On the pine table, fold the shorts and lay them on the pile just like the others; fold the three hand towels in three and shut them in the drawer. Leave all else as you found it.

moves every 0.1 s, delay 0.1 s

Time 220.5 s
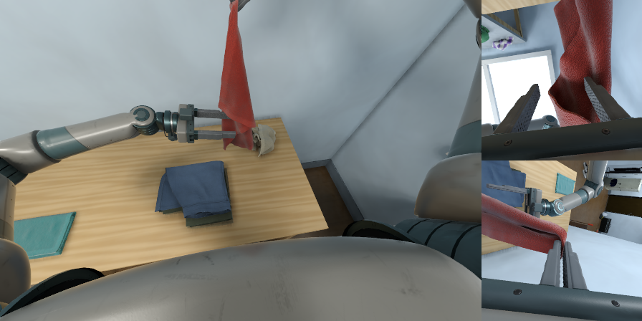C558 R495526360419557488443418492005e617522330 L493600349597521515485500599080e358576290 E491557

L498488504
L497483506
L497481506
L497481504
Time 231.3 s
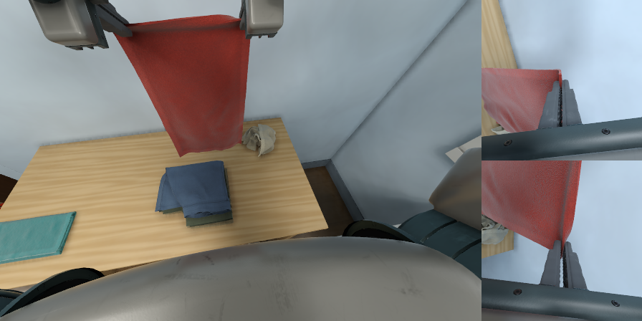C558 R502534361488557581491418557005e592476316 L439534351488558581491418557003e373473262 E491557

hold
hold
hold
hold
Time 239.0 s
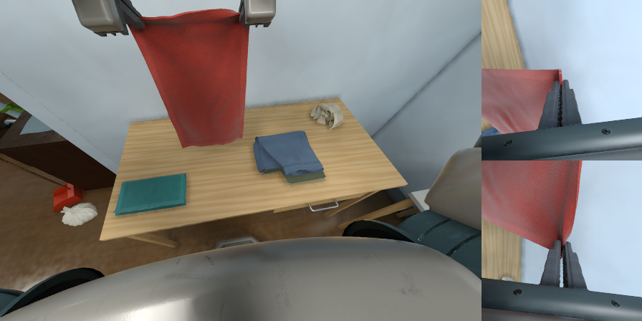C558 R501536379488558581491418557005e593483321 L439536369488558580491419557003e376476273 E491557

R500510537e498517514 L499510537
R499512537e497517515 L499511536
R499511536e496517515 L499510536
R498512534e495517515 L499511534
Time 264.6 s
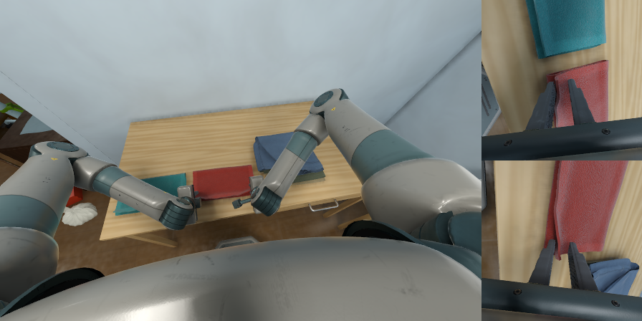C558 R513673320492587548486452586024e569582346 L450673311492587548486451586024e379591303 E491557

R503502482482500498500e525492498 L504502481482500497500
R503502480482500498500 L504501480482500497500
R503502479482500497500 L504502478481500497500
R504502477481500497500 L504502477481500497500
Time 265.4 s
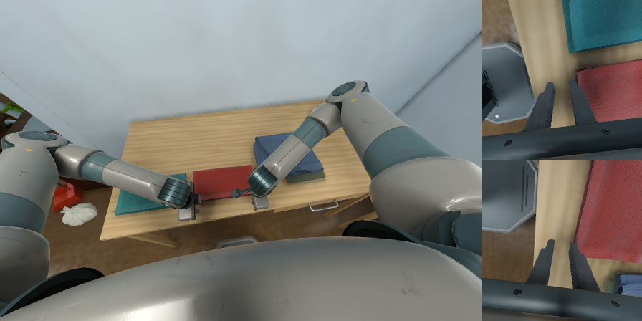C558 R514674309498599511484489598030e579576346 L452674299498599511485488598030e374582304 E491557

R500470496486500498504 L501470496486500498504
R499460505489500499500 L500460505489500498500e494458507
R498458511491500499500 L499457511492500498500e492456505
R498467511 L499466511495500499500
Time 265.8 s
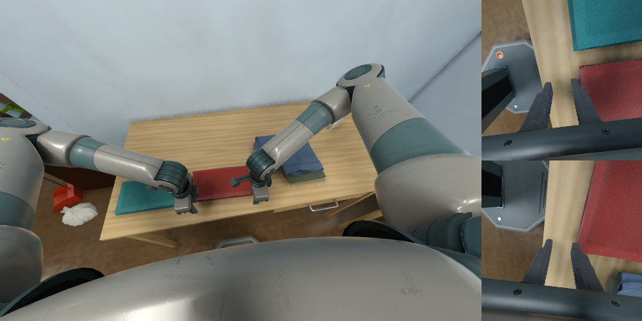C558 R515665308500600497484503599034e581565348 L452665298500600497484503599034e372572306 E491557

hold
R500491502
hold
hold
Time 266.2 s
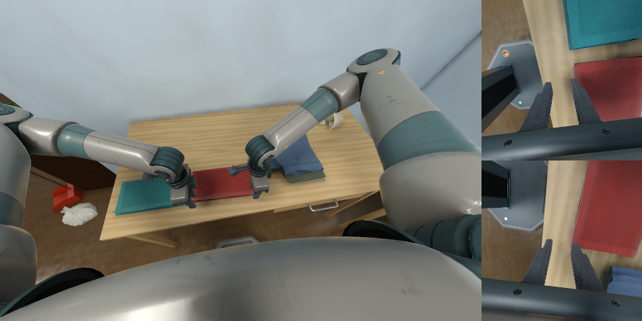C558 R514658310501600493484507598034e583557349 L452658301501600493485507599034e371564307 E491557

hold
R516493509501500500503 L496493508500500500503
R532487519501500500505 L492486516501500500506
R545482528502500500500e557472483 L488481524502500500500
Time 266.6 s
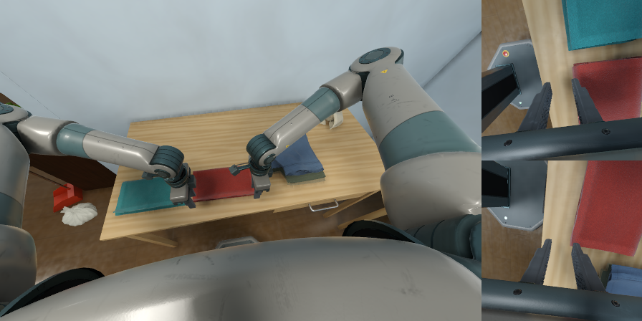C558 R516657312501600493484507599039e585556348 L451658302501600493485507599040e371563307 E491557

R551480531502500500503 L488478526502500501500
R552478532502500500500 L487478527502500501500
R553478532502500500503e562471469 L486478527502500501505
R552478532502500500500e560474466 L486478528503500500500
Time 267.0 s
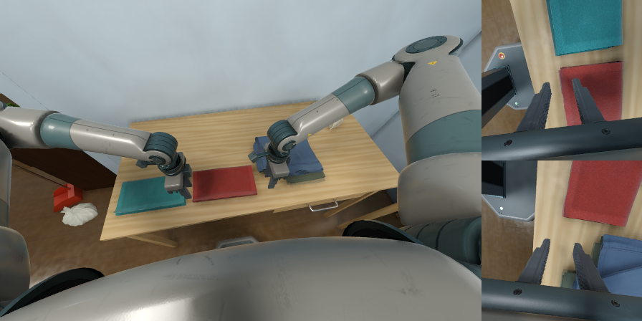C558 R531652321500600495484505599045e603548342 L447652310500600495485505599045e368557305 E491557

R552478531503500500500e562489460 L486478528503500500503
R552478532 L486478527
R553478532503500500505 L486478527502500501500
R553478532 L486477528502500501500
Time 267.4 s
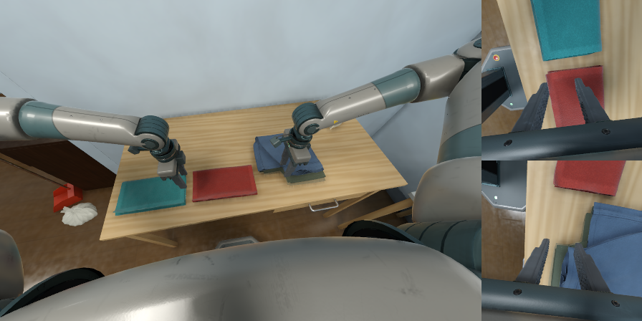C558 R547645332500600497484502599050e622542330 L443645319501600498485502599048e364550302 E491557

R550479530502500500500 L487478526503500501500
R536484522 L490484519
R521490512 L494491510501500500503
L497496504
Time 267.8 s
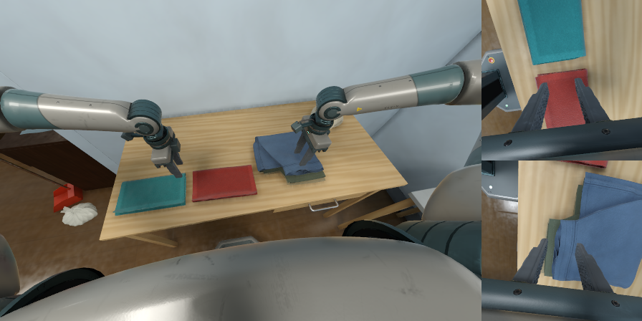C558 R561639341499600499484501599050e636540318 L439638327500600500485500599048e362546300 E491557

hold
hold
hold
hold
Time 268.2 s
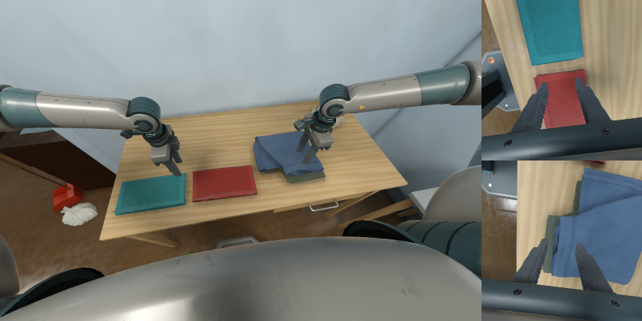C558 R563638342500600499484501599050e638540316 L438638327500600500485500599051e362545300 E491557

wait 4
R499499499 L499500499
hold
hold
R499499499 B500498500
B502493500
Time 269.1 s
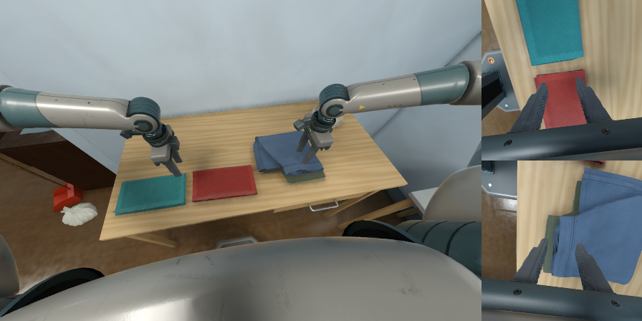C558 R562638342500600500484500599050e637539316 L438638327500600500485500599051e362545300 E491557

B504484501
B506475501
R503501500 B507467501
B508459500
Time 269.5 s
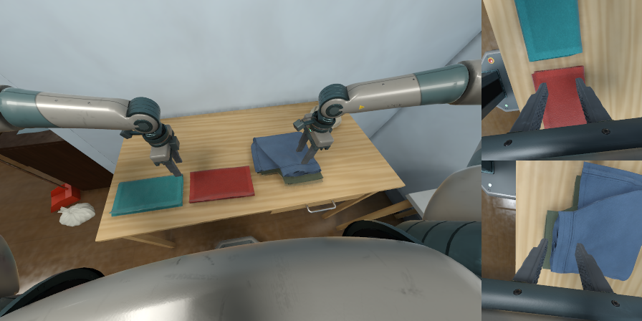C558 R563638342500600500484500599050e639539317 L439638328500600500485500599051e364545300 E491557

B510452501
B512446501
B513442501
B514437501
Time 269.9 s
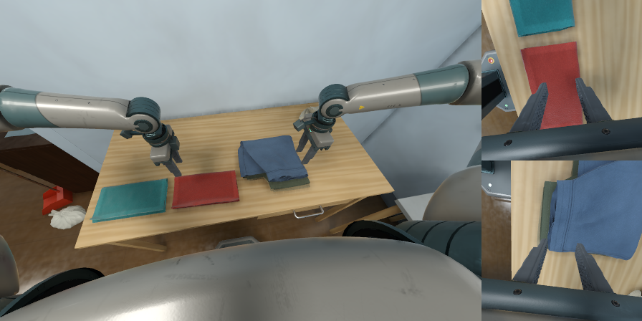C558 R562638342500600500484500599050e641540318 L438638328500600500485500599051e365545301 E491557

B515434502
B515431502
B515430501
B515429501
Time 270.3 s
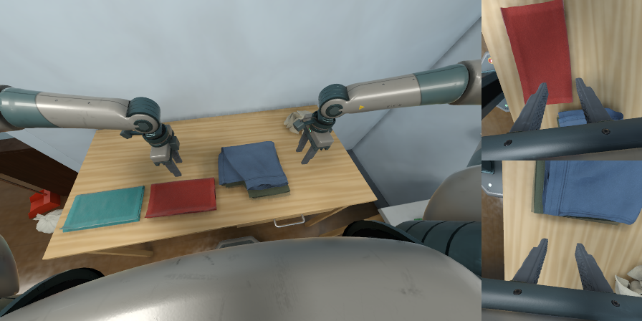C558 R562638342500600499484500599050e638539316 L438638327500600500485500599051e362545300 E491557

B515431502
B515433502
B514436501
B513439501
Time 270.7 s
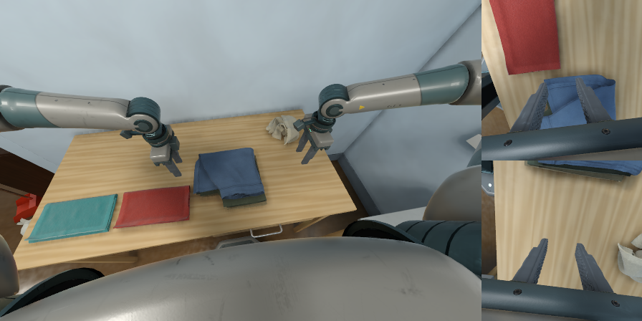C558 R562638342499600500484500599050e637539316 L438638327500600500485500599051e361545300 E491557

B512444501
B511450501
B509458501
B508465501
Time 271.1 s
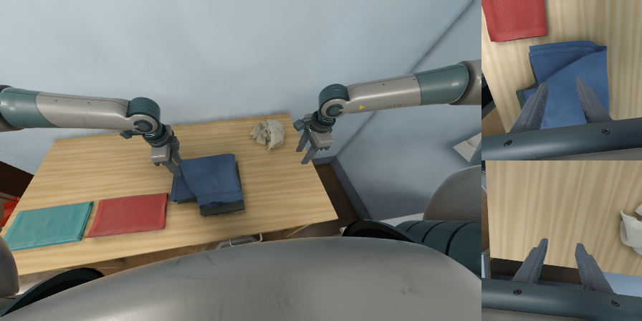C558 R562638341499600499484500599050e636539316 L438638327500600500485500599051e361545300 E491557

B506473501
B504480501
B502489500
hold
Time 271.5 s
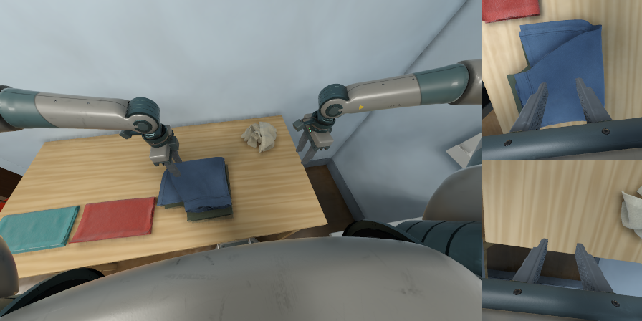C558 R562638341499600499484500599050e636539316 L438638327500600500485500599051e361545299 E491557

hold
hold
hold
hold
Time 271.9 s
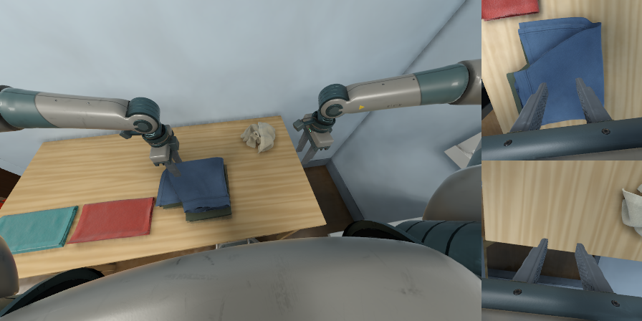C558 R562638342500600500484500599050e638539317 L438638327500600500485500599051e362545300 E491557

hold
hold
hold
hold
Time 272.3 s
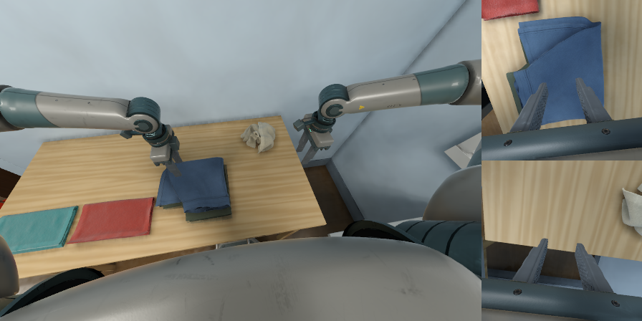C558 R562638342500600499484500599050e637539316 L438638327500600500485500599051e362545300 E491557

L514501510501500496497
L529503522501500492500
L542505532502500489500
L546505535502500488500
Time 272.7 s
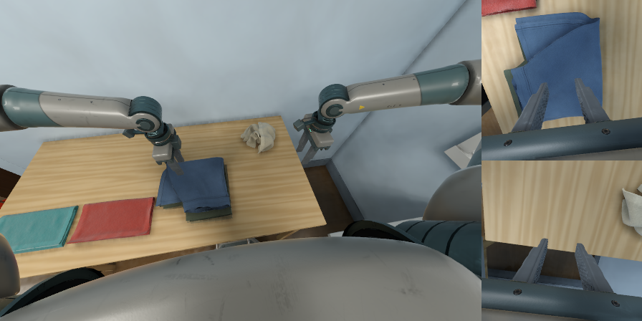C558 R562638342500600500484500599050e638540317 L442639330503600500485500599048e364546302 E491557

L547505535502501487500
L546506534502501487497e521516518
L545506533503501487500e520518516
L544507532503500487500e518518514
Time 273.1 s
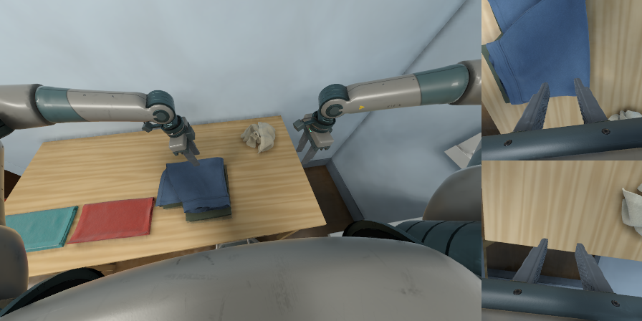C558 R562638341500600499484500599050e637539316 L456640341516599501485501599045e370551307 E491557

L542507530503500486500e519520513
L541508529503500486500
L540507527503500486500
L539508525503500487496
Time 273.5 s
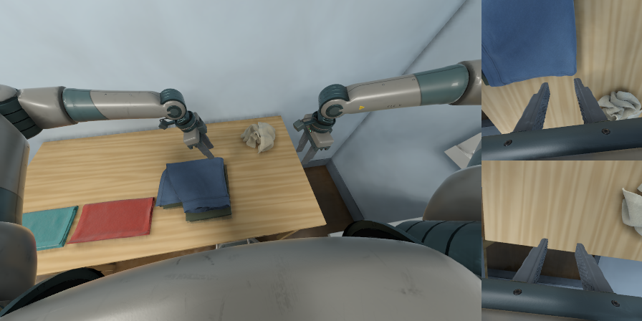C558 R562638341500600500484500599050e637540316 L469643351529596503486501599045e376557312 E491557

L537507524503500487500
L536508521502500487500
L534508519502500487500
L533509517502500487500
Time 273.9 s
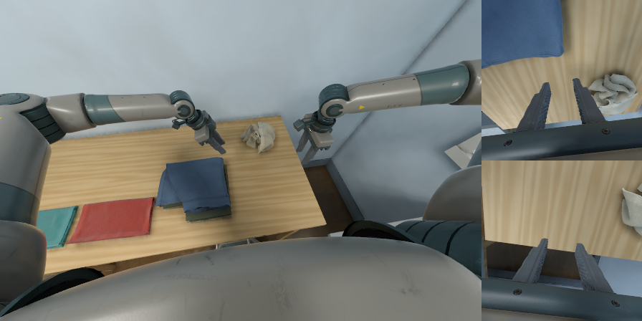C558 R562638341500600500484500599050e637539316 L481646359542591505486500599041e381564314 E491557

L531509515503500488500
L530509513503500489497e514522503
L529510512502500490500
L528510512502500490500
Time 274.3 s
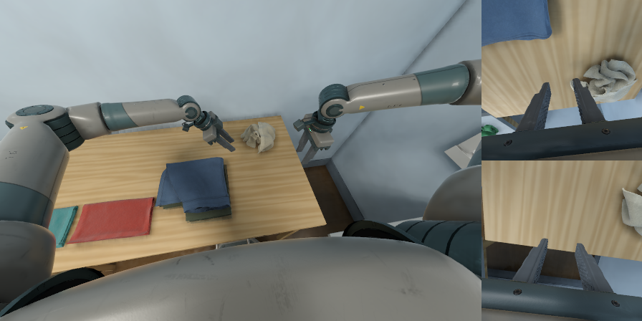C558 R562638341500600500484500599050e637539316 L491649364553584507487500599039e385572315 E491557

L527511511501500491500
L526512511502500491500
L525513510502500491500
L525513510502500491500
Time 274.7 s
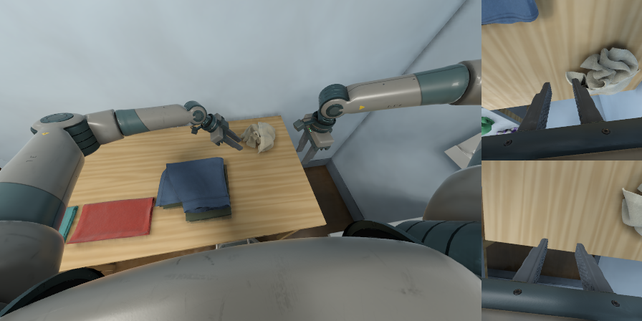C558 R562638341500600500484500599050e637539316 L500653368561579508487500599038e390579316 E491557

L524514508502499491500
L523513508501499491497
L522515507501499491500
L520515507501500491500
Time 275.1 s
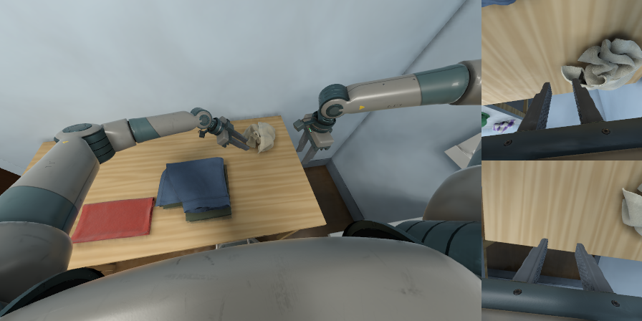C558 R562638341500600500484500599050e637539316 L508657371569572509487500599038e395588315 E491557

L519516506502500491500
L518515505502500491500
L517516504502500491500
L516515503502499491500e517528491
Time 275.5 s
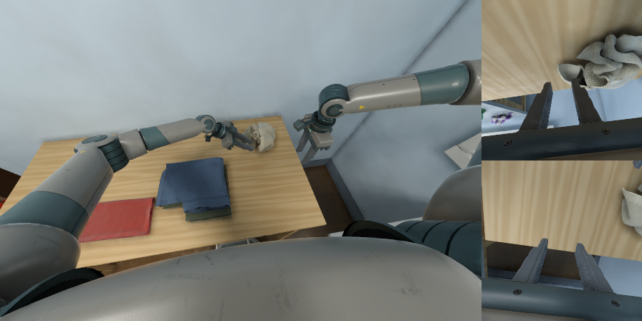C558 R562638341500600500484500599050e637539316 L514662374575565510487500599035e400597313 E491557

L511512501
hold
hold
L500500499500500499500
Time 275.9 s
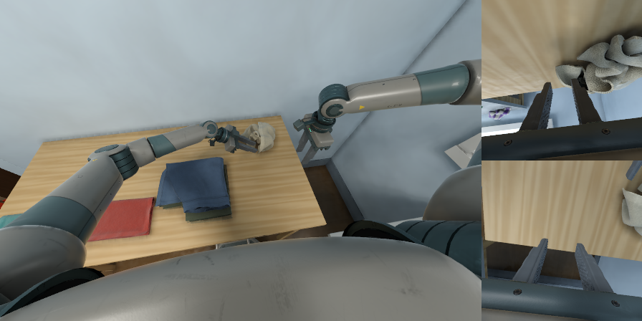C558 R562638341500600499484500599050e637539316 L518666375580559511487500599035e404604311 E491557

hold
hold
hold
L503502499
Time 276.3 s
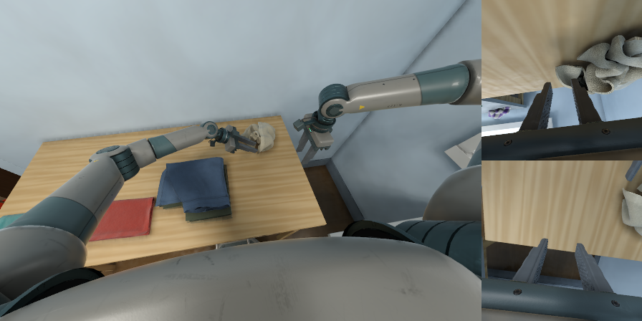C558 R562638341500600500484500599050e637539316 L518667375580559511487500599035e404604311 E491557

L508505499
L512508500
L514509500
L514509501
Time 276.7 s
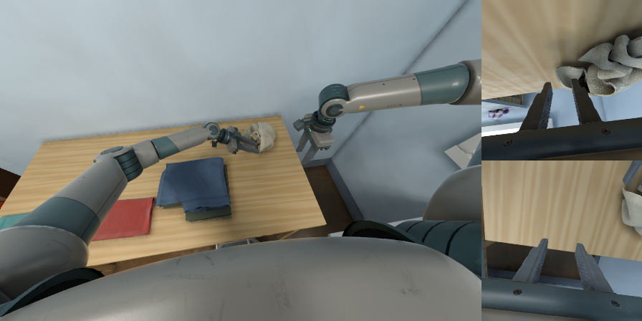C558 R562638341500600500484500599050e637539316 L521668375580559511487500599035e407605311 E491557

L514509500
L513509501
L514510500
L514510500
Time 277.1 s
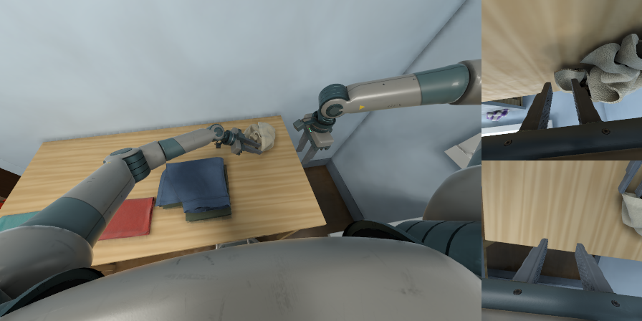C558 R562638341500600500484500599050e637539316 L525672376580559511487500599035e412608311 E491557

L513510500500500500487
L510506499
L505503498
hold
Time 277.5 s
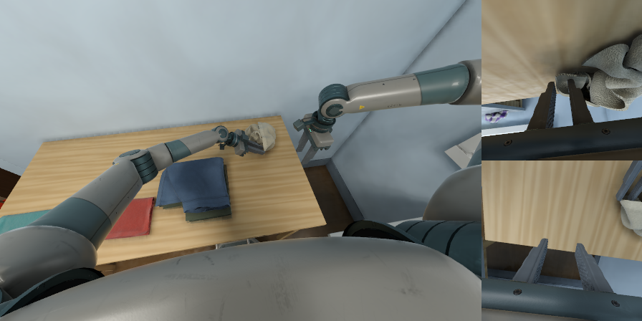C558 R562638341500600500484500599050e637539316 L529675376580559511487500599022e417610311 E491557

hold
hold
L499499498500500500490
L499499498500500500490
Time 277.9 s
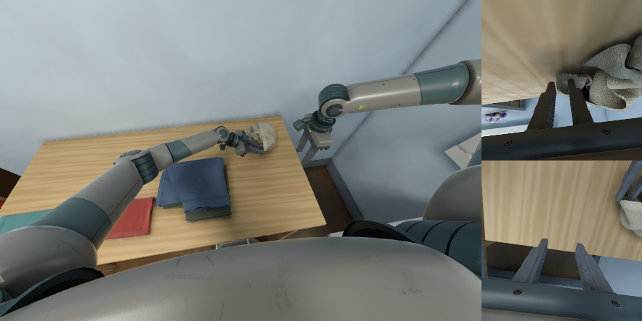C558 R562638341500600500484500599050e637539316 L530675376580559511487500599022e417610311 E491557

L499499499500500500493
L499499499500500500494
hold
hold
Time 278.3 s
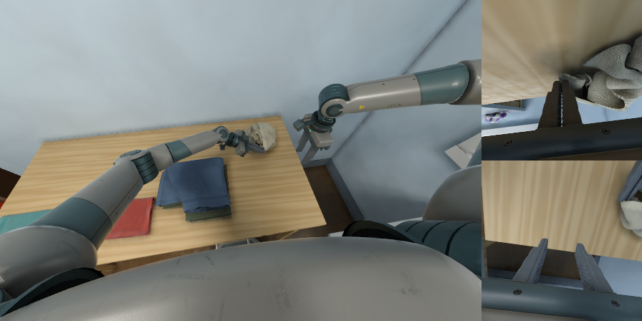C558 R562638341500600500484500599050e637539316 L530675376580559511487500599003e417610311 E491557

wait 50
L500498498
hold
hold
L499498499
hold
hold
L499490498497497500500
L498482497494494500500e492486507
L498476496491492499500e488480510
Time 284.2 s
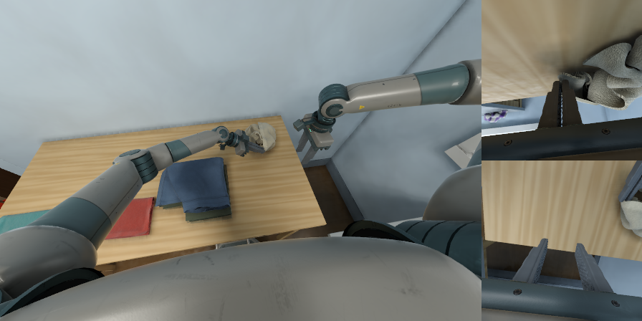C558 R562638341500600499484500599050e637539316 L530674375580559511485502599003e417610311 E491557

L498474495490491499500e487478510
L497476492489491499500
L498476491488491499500
L498479490488492499500
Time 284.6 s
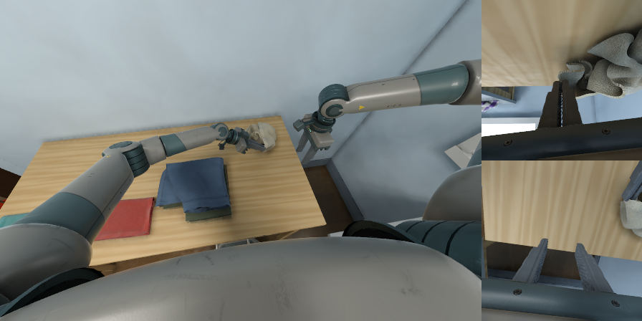C558 R562638341500600499484500599050e637539316 L529667374579559512476512596003e412603314 E491557

L498483489488491499500
L498486487488491499500
L497489485487490499500
L497490483486489499500
